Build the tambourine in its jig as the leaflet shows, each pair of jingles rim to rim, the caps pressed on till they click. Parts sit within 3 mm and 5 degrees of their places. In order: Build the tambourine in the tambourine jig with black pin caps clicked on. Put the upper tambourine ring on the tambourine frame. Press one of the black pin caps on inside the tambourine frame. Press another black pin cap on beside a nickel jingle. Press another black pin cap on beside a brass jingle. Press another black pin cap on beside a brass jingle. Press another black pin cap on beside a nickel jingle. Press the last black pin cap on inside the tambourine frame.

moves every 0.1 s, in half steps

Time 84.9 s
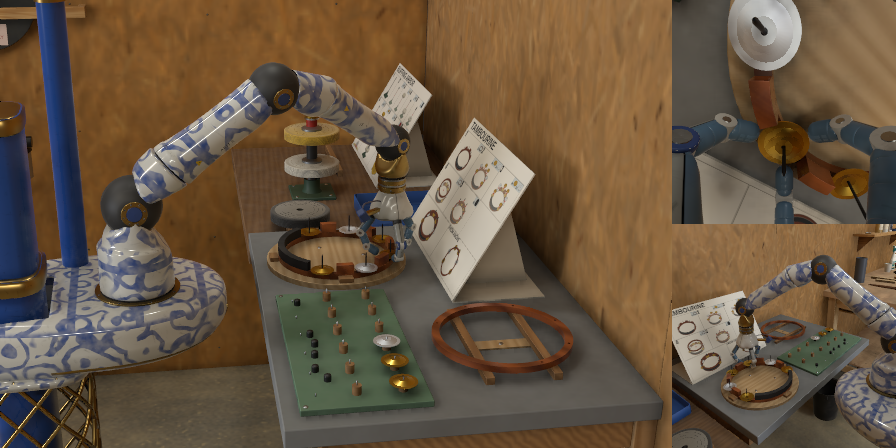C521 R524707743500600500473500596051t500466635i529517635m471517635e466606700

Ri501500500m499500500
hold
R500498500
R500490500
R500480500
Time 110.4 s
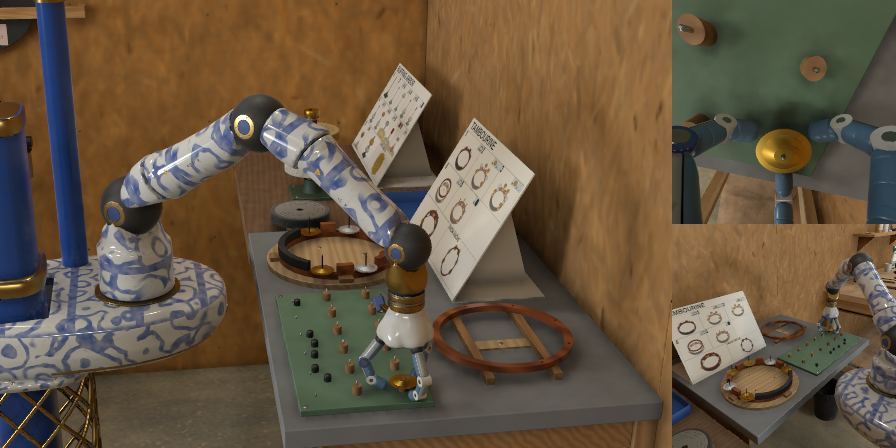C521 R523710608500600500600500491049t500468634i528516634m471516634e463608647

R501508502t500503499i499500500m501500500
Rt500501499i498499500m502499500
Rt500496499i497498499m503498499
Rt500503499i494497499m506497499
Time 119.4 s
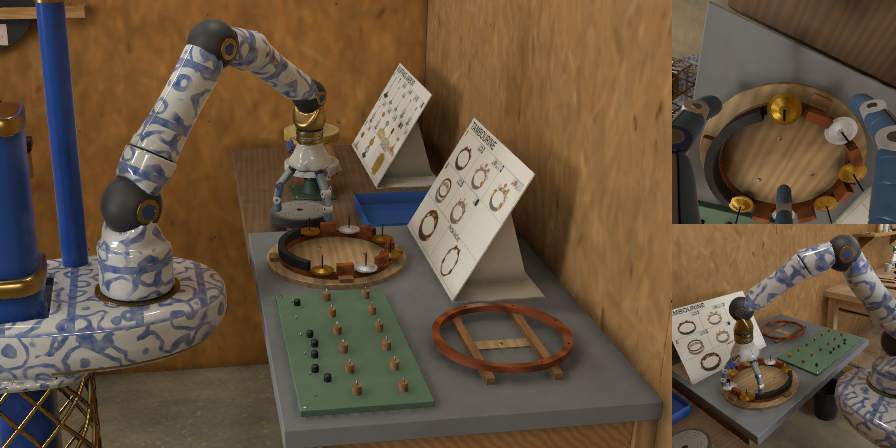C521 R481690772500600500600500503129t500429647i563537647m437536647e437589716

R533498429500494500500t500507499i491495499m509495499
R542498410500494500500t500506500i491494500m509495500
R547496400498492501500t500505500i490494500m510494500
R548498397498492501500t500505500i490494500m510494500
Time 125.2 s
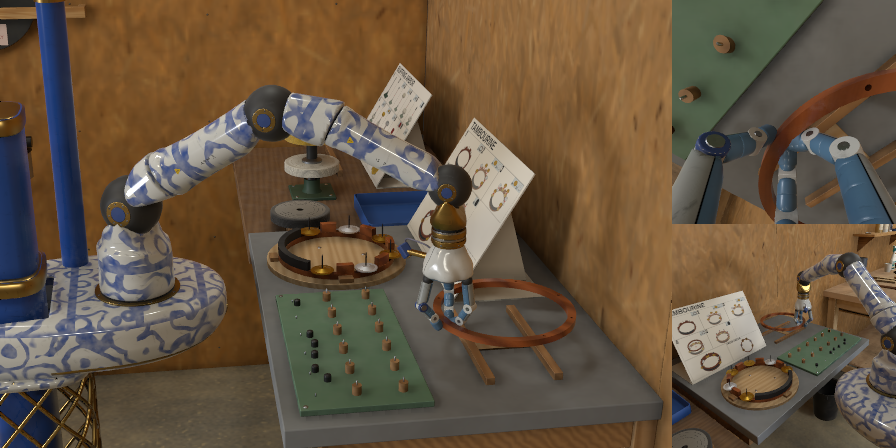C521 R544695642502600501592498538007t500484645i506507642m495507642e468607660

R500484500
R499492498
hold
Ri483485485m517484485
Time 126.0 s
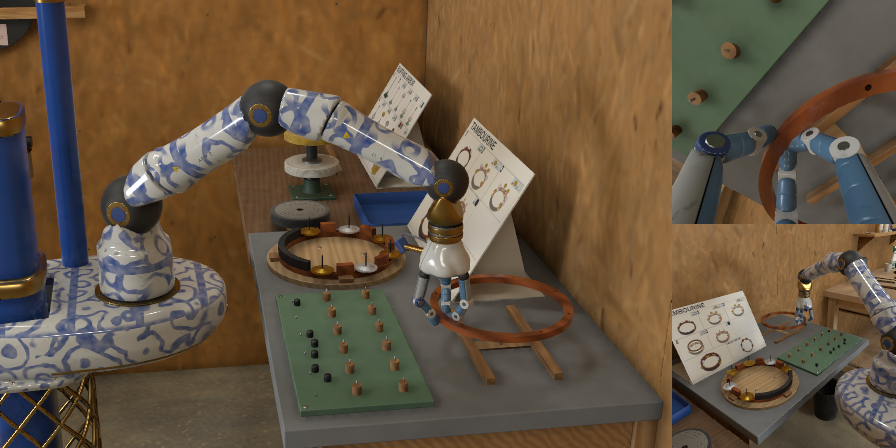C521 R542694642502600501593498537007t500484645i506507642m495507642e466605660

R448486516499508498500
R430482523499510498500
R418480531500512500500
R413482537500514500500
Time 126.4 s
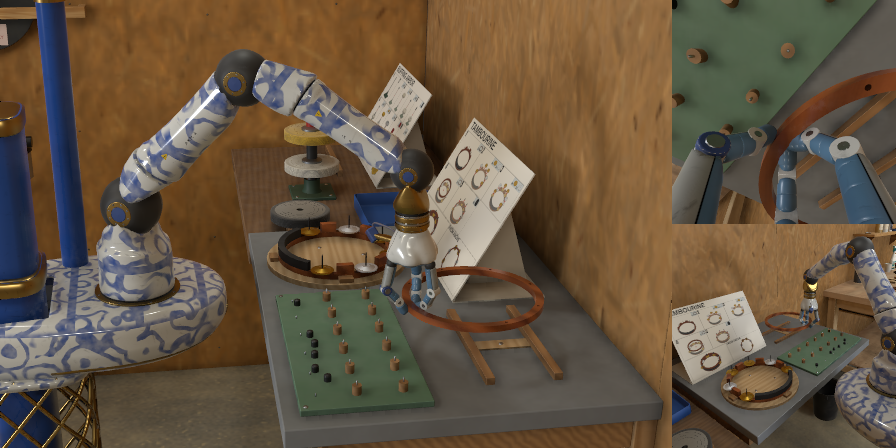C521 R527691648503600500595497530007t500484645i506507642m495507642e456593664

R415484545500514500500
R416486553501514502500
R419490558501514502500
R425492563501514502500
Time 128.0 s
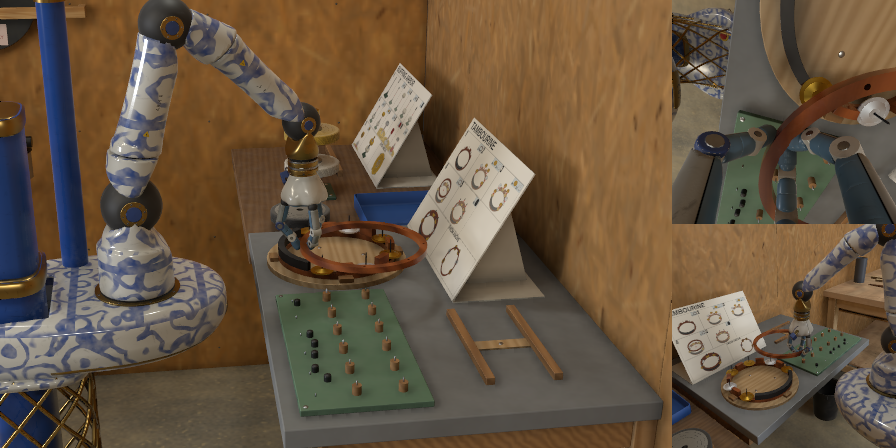C521 R479688713503600498600497493007t500484645i506507642m495507642e421574685

R471500597502512499500
R473498596502512499500i484483485m515483485
R472500594502512501500
R473502590502512501500
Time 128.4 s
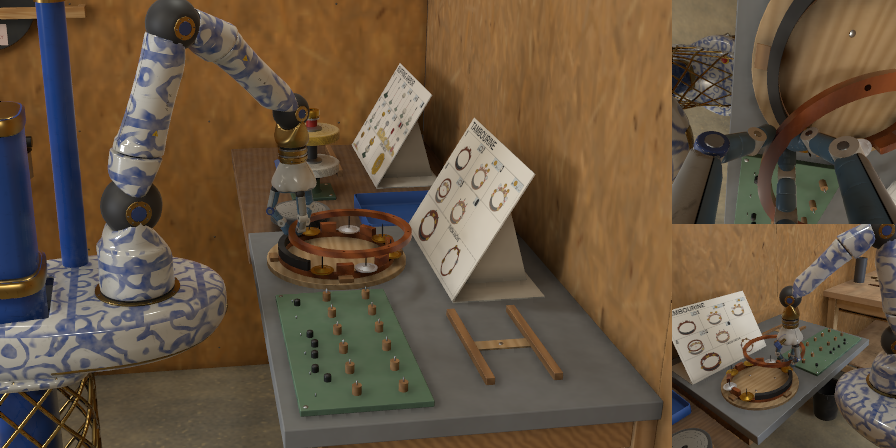C521 R473688733502600498599498484007t500483645i506506642m494507642e423575691

R476504587502512499500
R482506579502510499500
R485508574500510500500
R487508569500510500500
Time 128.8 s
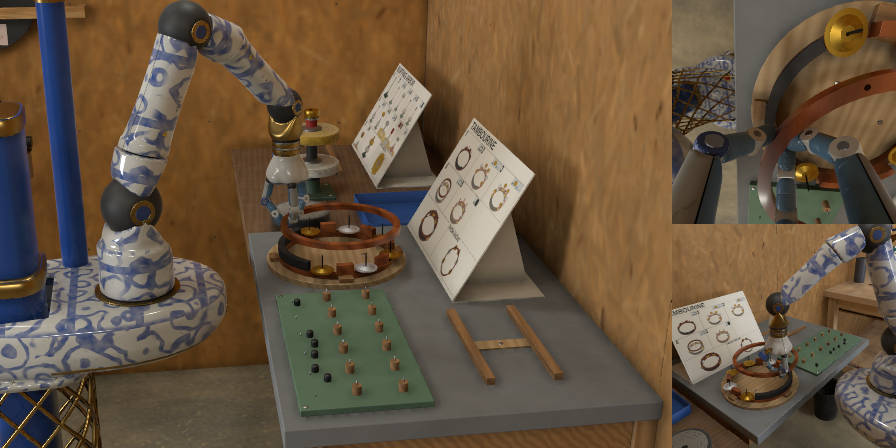C521 R470689747502600498597498477007t500483645i506506642m494507642e427578699

R489508560501508498500
R491506545501506498500
R493504531502504499500
R497502518502504499500
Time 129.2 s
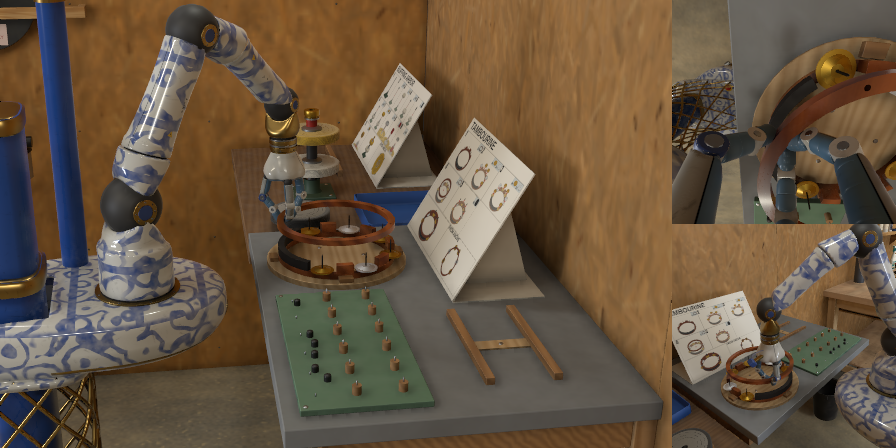C521 R468691758502600498596497472006t500483645i506506642m494507642e429580704

R500500506
hold
hold
R500502500500498500500
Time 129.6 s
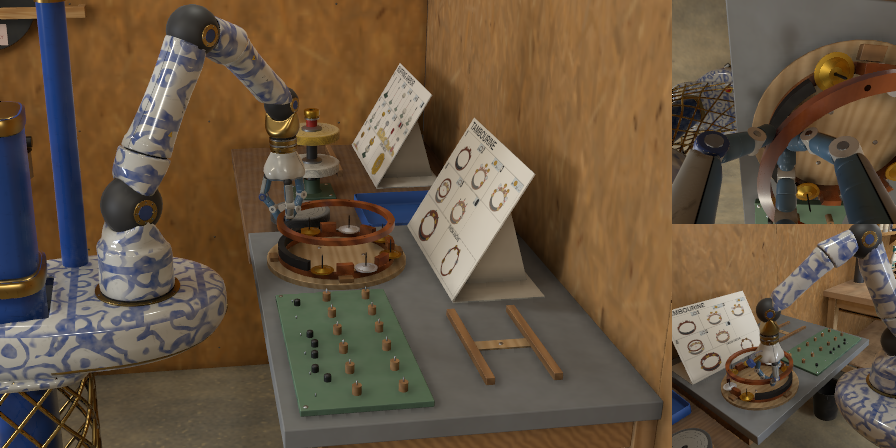C521 R468691758502600498596497471006t500483645i506506642m494506642e429580705

R500506500
R502512499
R502516499
R502516499
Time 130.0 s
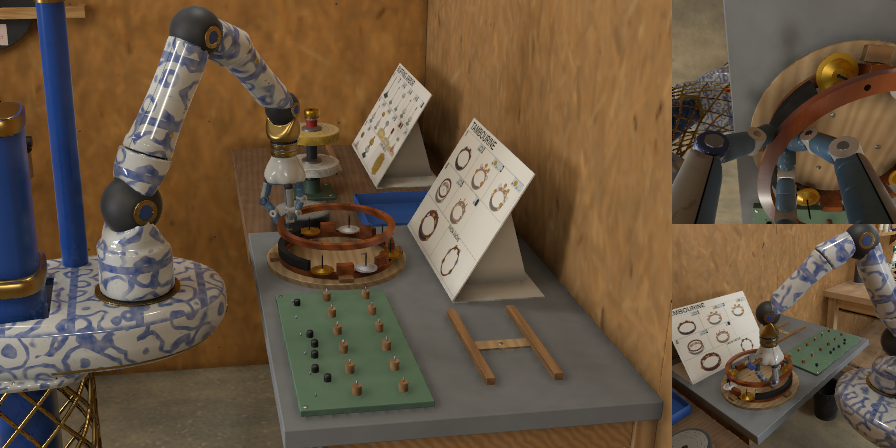C521 R468693758502600498596497472006t500483645i506506642m494506642e431581706

R500516500500498500500
R499514498t500523487i485484486m515484486
R500512500
R500510500
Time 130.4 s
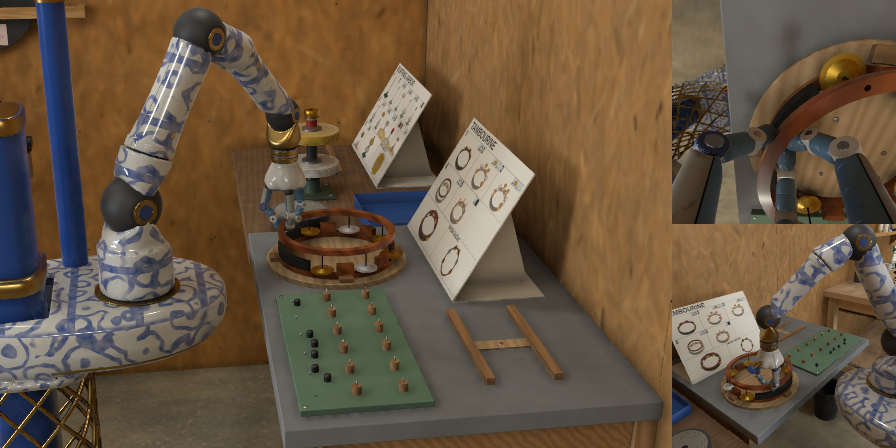C521 R468697758502600498596498472006t500483645i506506642m494506642e432582707

R500512500
R500514500
R500516500
R500514500
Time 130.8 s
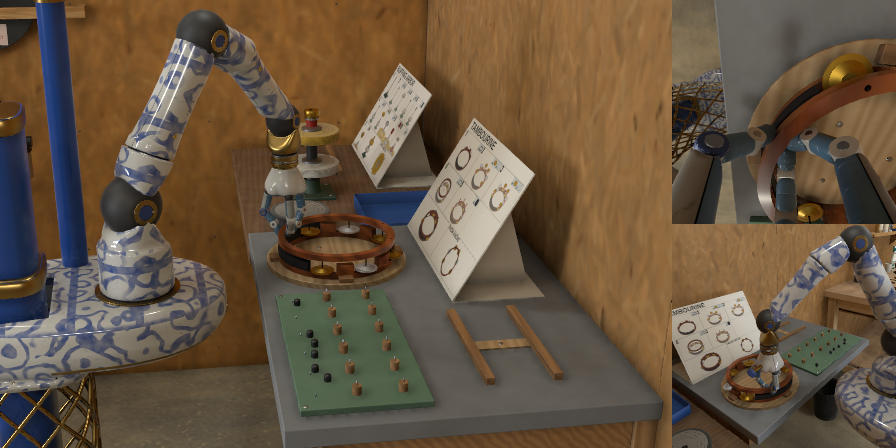C521 R468700758502600498596498472006t500483645i506506642m494506642e433583708

R499510498
hold
hold
R500500500
Rm514483487
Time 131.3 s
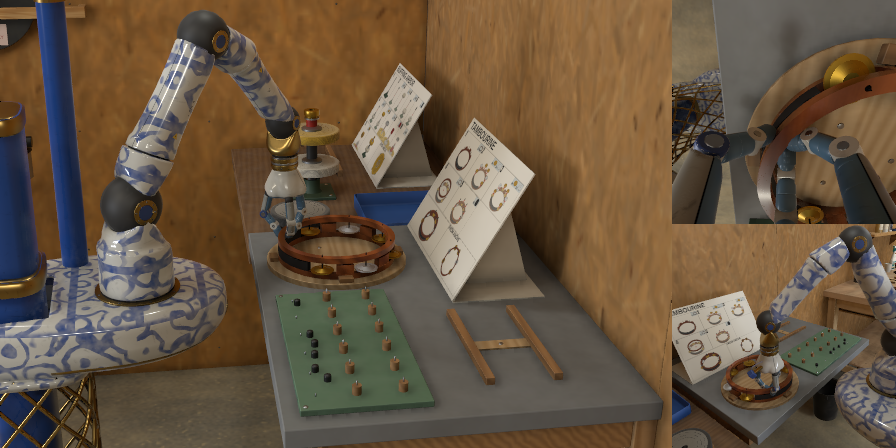C521 R468700758502600498596498472006t500483645i506506642m494506642e434584709

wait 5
Ri486484486
Rt500522488i486485487m514486487
Rt500511495i494492495m506492495
Rt500499500i501500500m498500500
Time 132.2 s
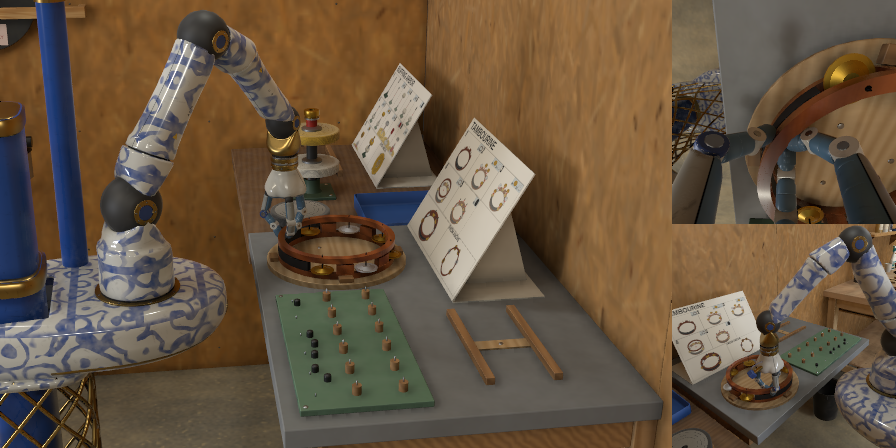C521 R468700758502600498596498472007t500483645i506506642m494507642e434584709

Ri503500500m497500500
Rt500499500i503501500m497501500
Rt500499500i503500500
Rt500498499i503501500m497501500
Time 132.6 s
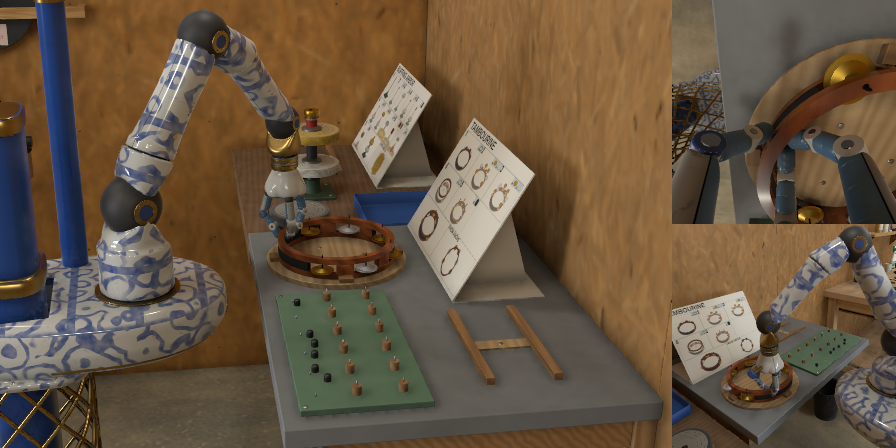C521 R468701758502600498596498472014t500479646i509508642m491508643e434584709

Rt500495500i510504503m491504502
Rt500494501i513505504m490504503
Rt500497501m491503503
Rt500500501i505502502
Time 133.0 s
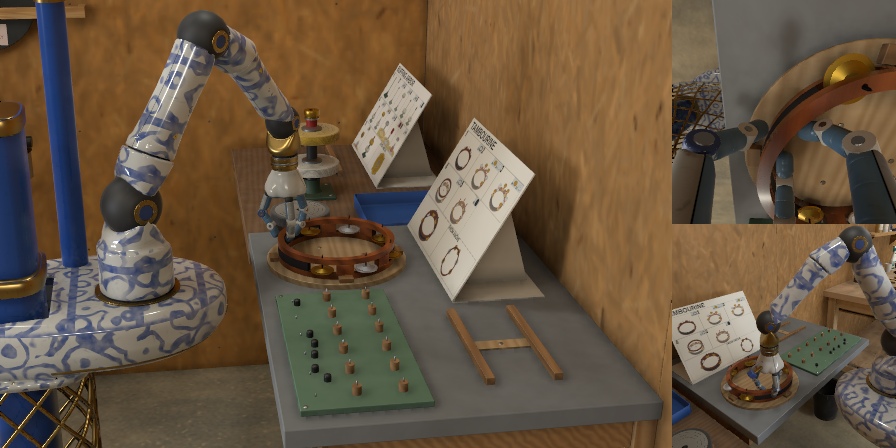C521 R468700758502600498596497472032t500474646i521512646m481512646e434584709

R500496500
R499490498
R498478499m499500501
R498462499502500501500
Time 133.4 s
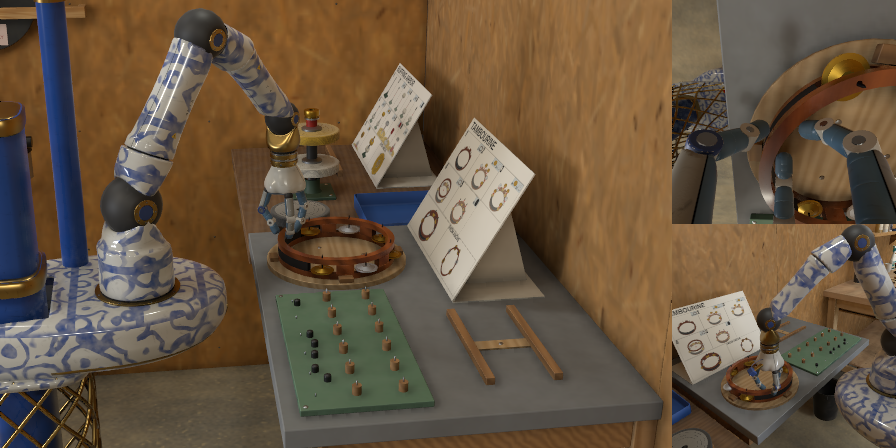C521 R468697758502600498596498472033t500475647i521513646m479512646e433583708

R500458500503500503500
R502462499
R502476499501500504500
R500488500
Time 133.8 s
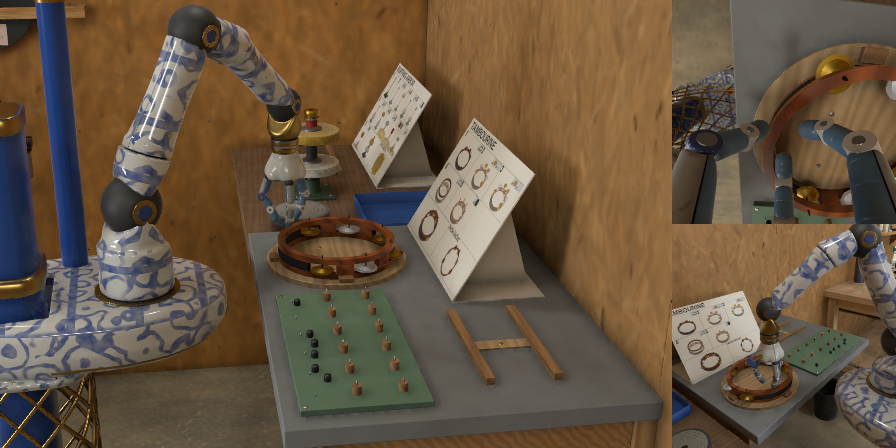C521 R468691758500600500596500472033t500475647i521513646m479512647e430580704

hold
hold
Rt500499500i501500500m499501500
Rt500490503i509504503m491505503
Rt500475505i525514505m475515505
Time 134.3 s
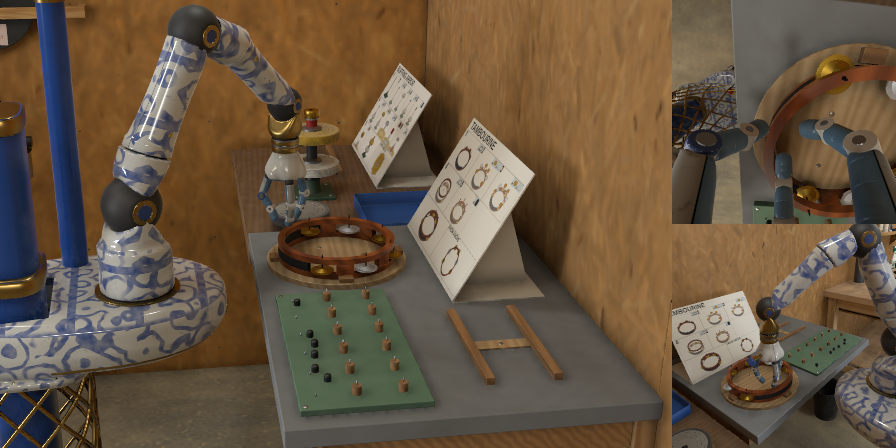C521 R468690758500600500596500472039t500472648i524514647m476514648e430580704

Rt500458503i539522503m461523502
Rt500456497i538522497m461523496
Ri526515494m474515494
Rt500484496i513508496
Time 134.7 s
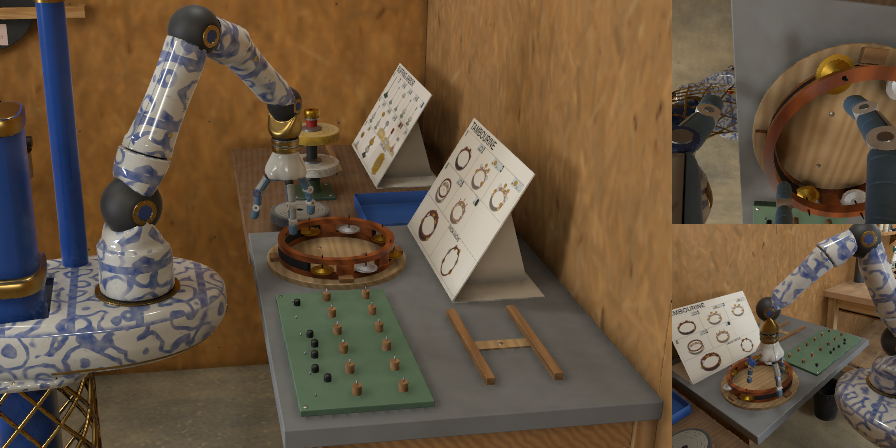C521 R468690758500600500596500472136t500424648i565537649m434538648e430580704

Rt500493498
hold
hold
R502500493t500505500i497498500m503498500
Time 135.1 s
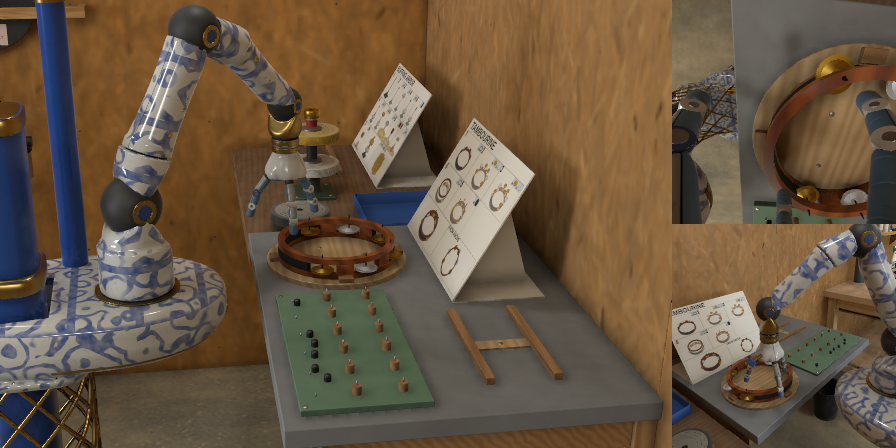C521 R468690758500600500596500472142t500417646i571541647m430541646e430580704

R502498485500496500500t500511500i492495500m508495500
R504498472500492500500t500512500i491495499m511494500
R505498461499490498500t500510500i491495499m510494500
R505498455499488498500t500507500i491495500m510494500
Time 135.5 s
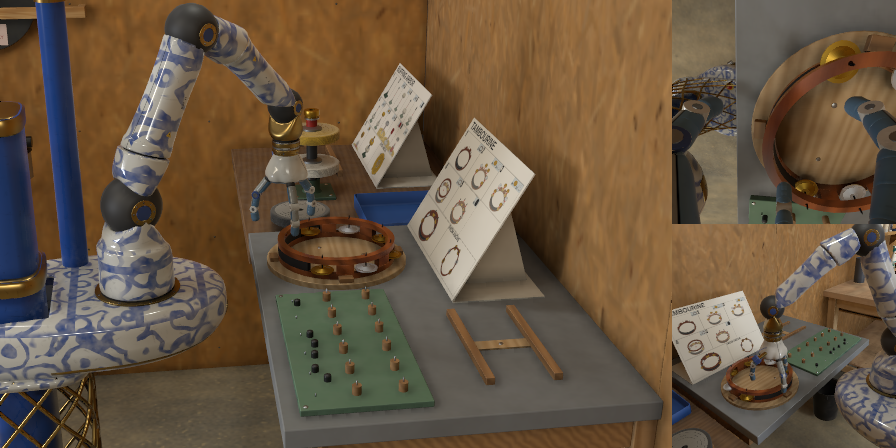C521 R469690753500600500597500477123t500430647i560535647m441534647e429579701

R504496453500488500500t500506500i490494500m510494500
R506496450500488500500t500505500i490494500m510494500
R506498452498488501500t500506500i490494500m510494500
R504500453498486501500t500507500i490494500m510494500
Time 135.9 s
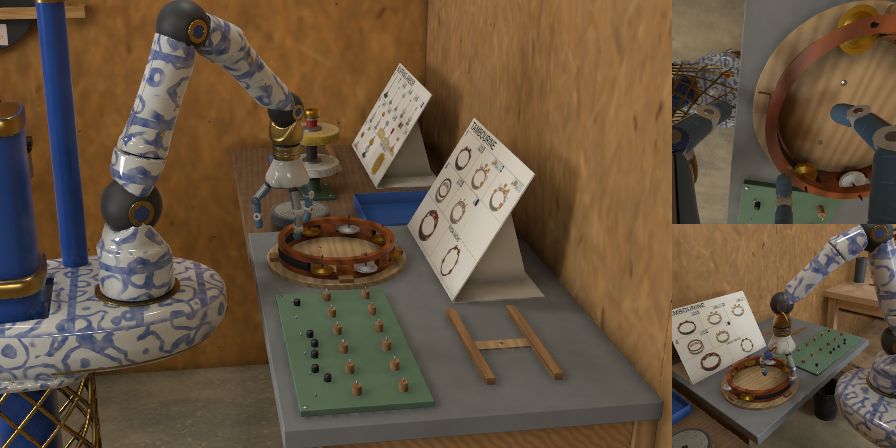C521 R470690743500600500599500486099t500438647i549528647m453527647e426577696

R504502453498488501500t500508500i490494500m510494498
R504502451500488500500t500509500i490494496m510494494
R506504450500488500500t500509500i490494492m510494490
R506504452500488500500t500509500i489494488m511494489
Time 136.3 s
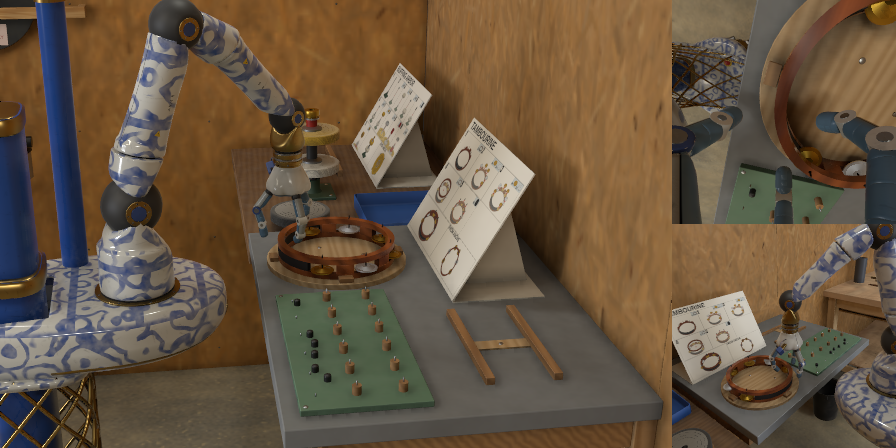C521 R470690734500600501600500494075t500447647i537521644m465520643e424575691

R506504450498488501500t500510497i490494490m510494492
R506504452498488501500t500511492i490495494m509495496
R506506452498488501500t500512488i491495497m508495498
R504508453500486500500t500511489i495497499m505497499
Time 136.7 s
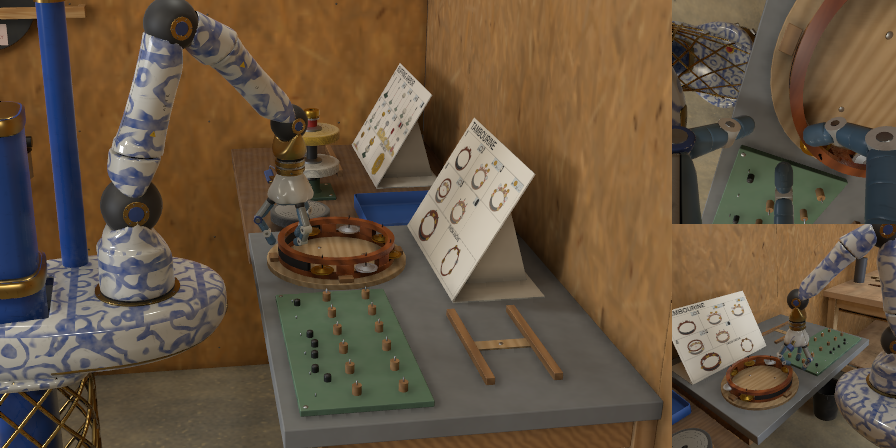C521 R472692722500600500600500504043t500463639i523513633m478512633e422574688

R504508453500486500500t500510494i495497500m505497500
R506508450498488501500t500508497i496497500m504498500
R506508452498488501500t500506499i496498500
R506510452500488500500t500505500
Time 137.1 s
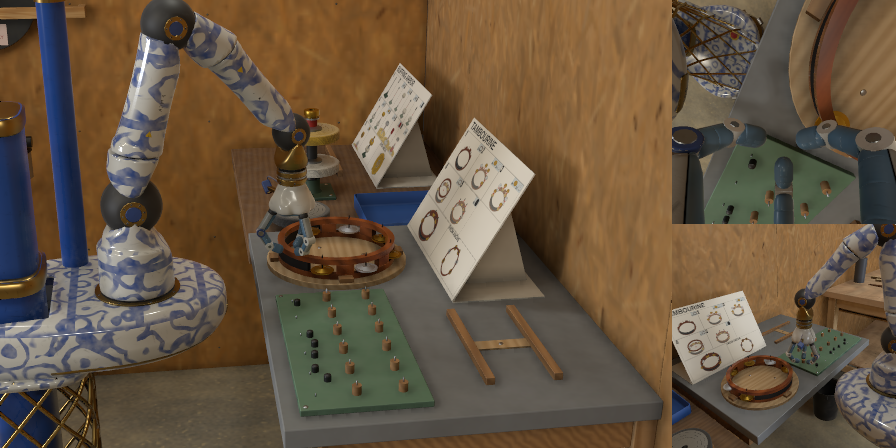C521 R473693712500600500599500514027t500474632i518510633m483510633e422574686

R504510451499488498500t500505500
R506512450499488498500t500502499i499499499m501499499
R504514453498488501500t500503499i496497498m504498498
R506516452498488501500t500500501i499500500m501500500
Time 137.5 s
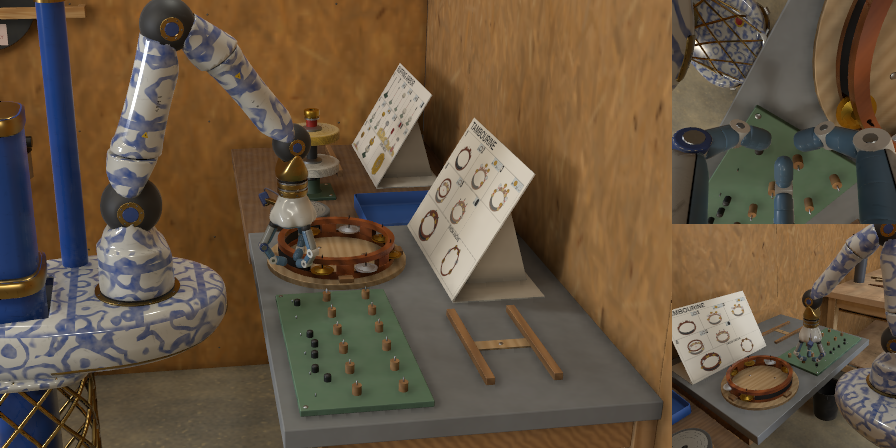C521 R474696702500600500597500523022t500479632i516509632m485509632e422574683

R506514452498486501500t500502500i498499499m502499499
R504514453500488500500t500502500i502501501m498501501
R504512457500490500500t500502500
R505510467500492500500
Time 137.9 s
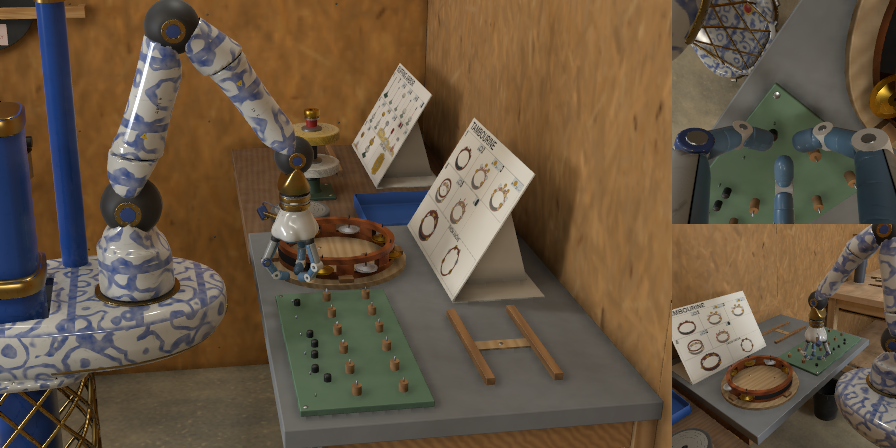C521 R475699692500600501595500531020t500481632i515509632m485509632e424574681

R502506479498494499500
R501504489
hold
R500500500500500500500
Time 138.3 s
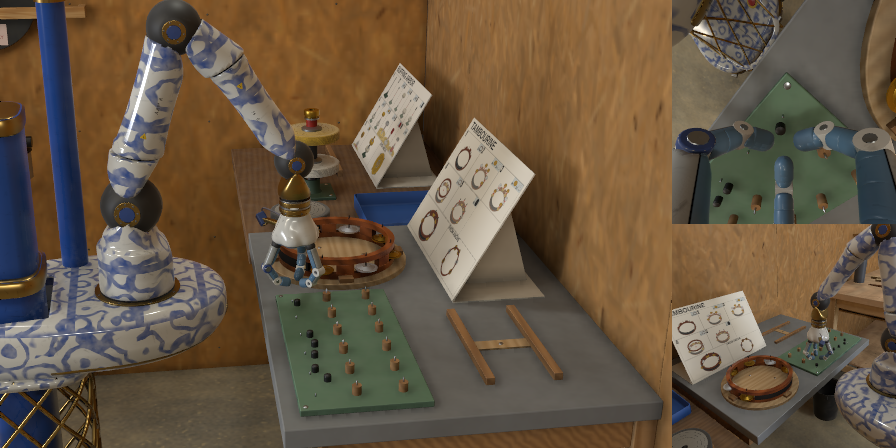C521 R476700690500600500594500534021t500481633i516509632m484509632e425575681

hold
hold
R500516494
R501532489
R501538491
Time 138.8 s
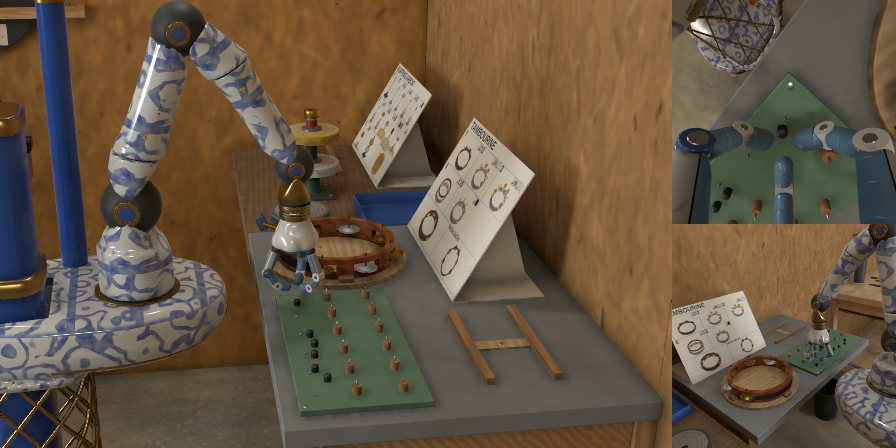C521 R476702689500600500594500534021t500481633i516509632m484509632e428575680

R501536496
R499528498
R502518499
R500508500
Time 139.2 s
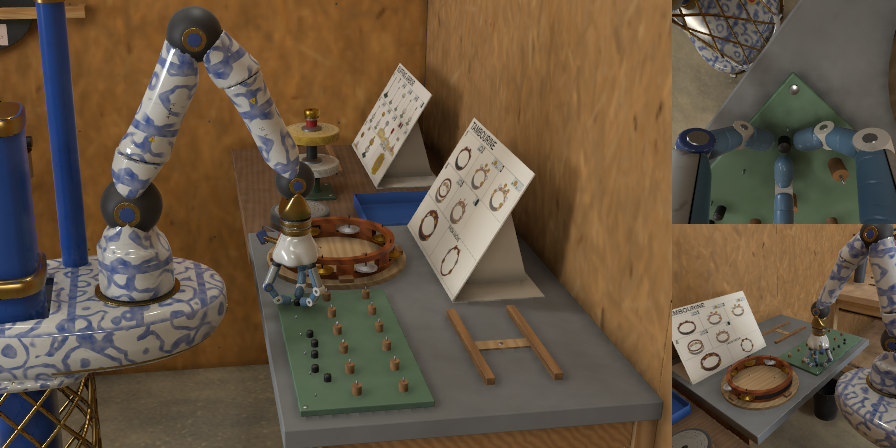C521 R476710688500600500594500534021t500481633i516509632m484509632e434578681

R500502500
hold
Rt500503500i498499500m502499500
Rt500505500i496498500m504498500
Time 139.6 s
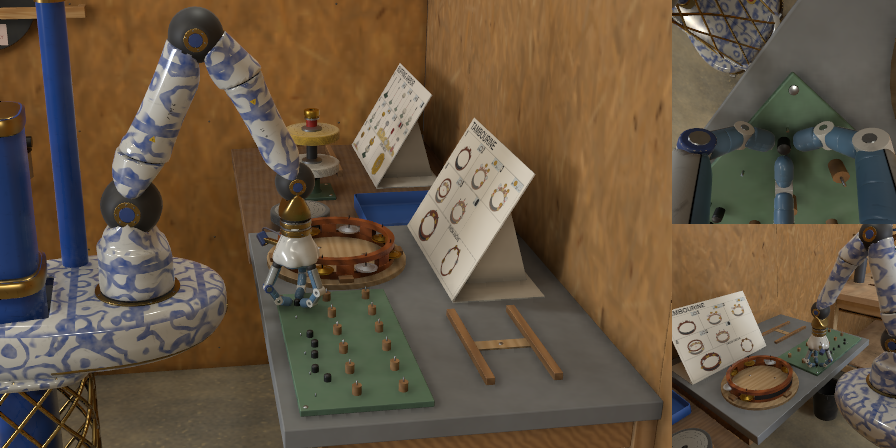C521 R476710688500600500594500534020t500482633i516509632m484509632e434578681

Rt500505500i496498500
Rt500504500i496498500m504498500
Rt500504500i496498500m504497500
Rt500504500i496498500m504497500
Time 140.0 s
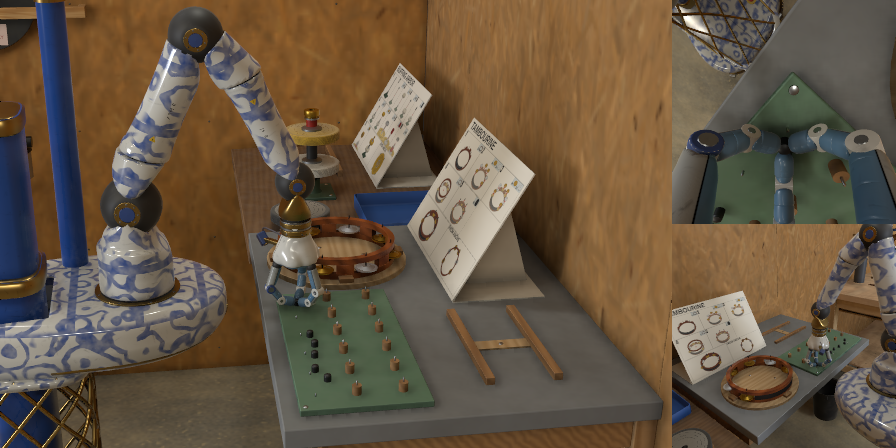C521 R476710688500600500594500534009t500488633i511507633m489506633e434578681

Rt500500499i499499499m501499499
Rt500502498i496498497m504498497
Rt500504496i494496494m506497494
Ri493496495m507496495
Rm506497496
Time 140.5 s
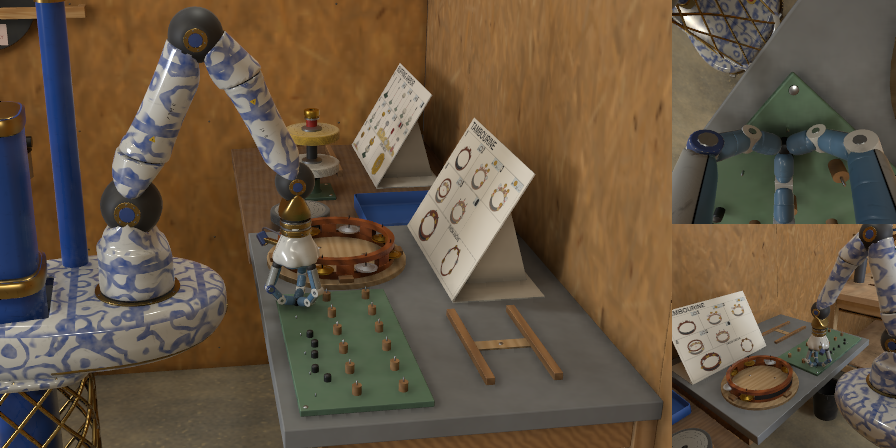C521 R476710688500600500594500534007t500488632i510506632m490506632e434578681

R500496500i494497496
R500490500
R500478500
R500466500
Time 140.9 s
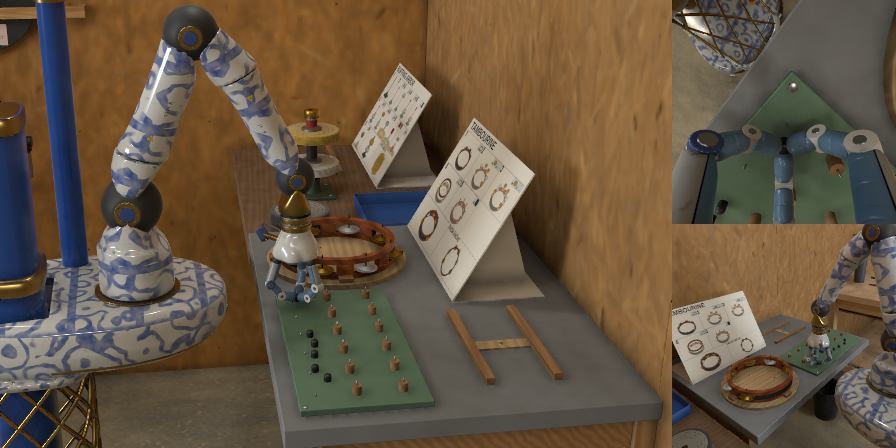C521 R476707688500600500594500534007t500488632i510506632m490506632e432577681

R502454506
R506448513
R513450536
R522456558
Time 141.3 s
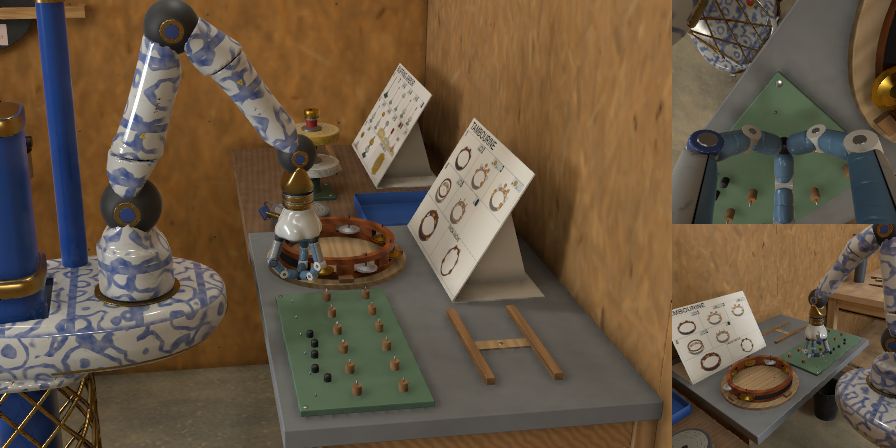C521 R477698691501600500594499534007t500488632i510506632m490506632e424574681

R531464581
R535472594
R536482598
R534490592
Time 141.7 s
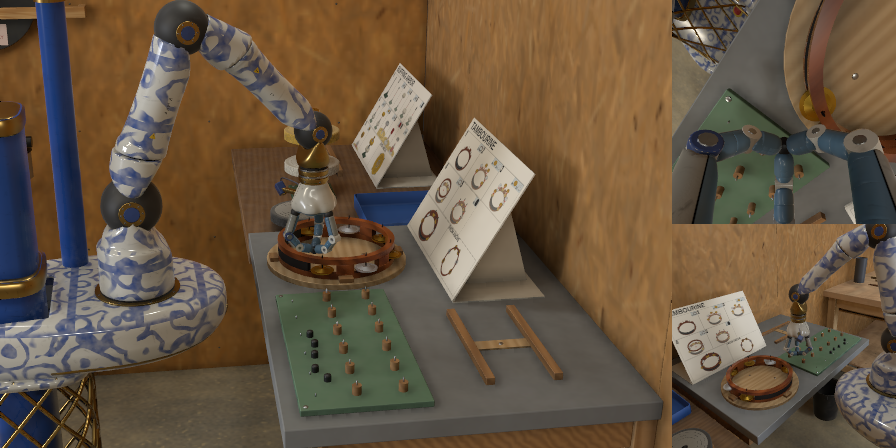C521 R485691712500600499594500534007t500488632i510506632m490506632e427576686

R525494570
R516498545
R507500523
R502500508
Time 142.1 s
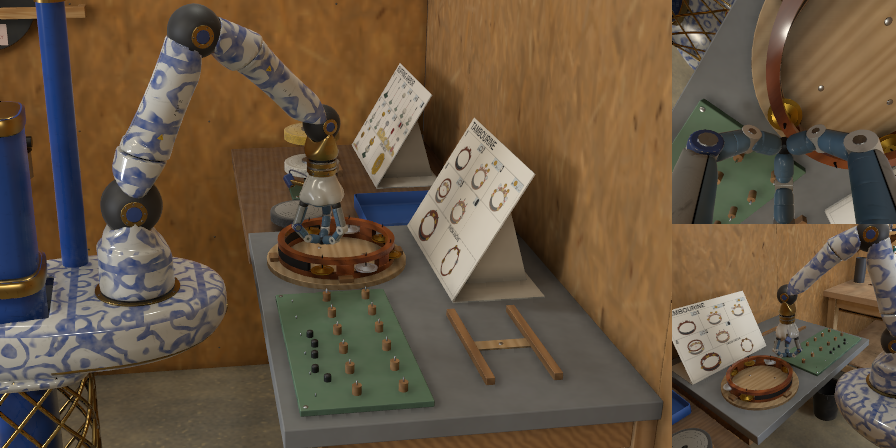C521 R488691721500600499594500534007t500488632i510506632m490506632e432578689

R500498500502500499500
hold
R500502500
R500512500
